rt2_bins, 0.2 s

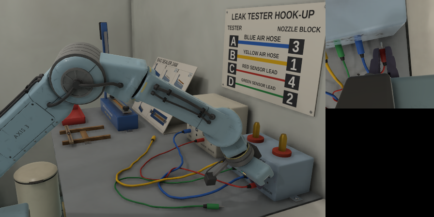R 730 -184 50, 56 0 -83, 0 -100 0, 11. Base. Camera 251 -716 432, 38 89 -27, 92 -39 0

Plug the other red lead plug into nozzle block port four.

0 134 128 128 128 128 128 254 128 128 128
